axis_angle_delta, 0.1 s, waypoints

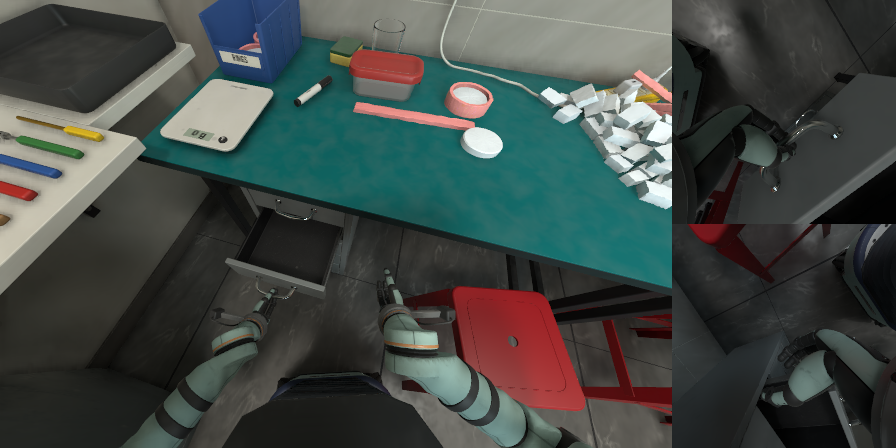R 444 -138 563, 97 0 -26, -26 0 -97, 40, tips 12 13 105, 18 66 105, 4 65 105. L 457 155 427, 92 -29 -26, 25 -8 97, 0, tips 12 -39 103, 17 -43 104, 4 -38 103. Base. Head -3 34. Camera 306 -5 1087, 49 -4 -87, -5 -100 2

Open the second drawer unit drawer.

right position: 0.0 -0.1 0.0; rotation: -0.04 0.39 -0.92 0.5; gripper: 4.0; thumb: 0.0 0.0 0.0; index: 0.0 -0.1 0.1; middle: 0.0 0.1 0.0
left position: -1.0 0.4 0.0; rotation: 0.10 -0.21 -0.97 0.6; gripper: 0.1; thumb: 0.4 -2.5 -1.5; index: -0.2 1.7 -1.0; middle: 0.1 0.7 -0.4
base: 0.0 0.0 0.0
head: -0.1 -0.2
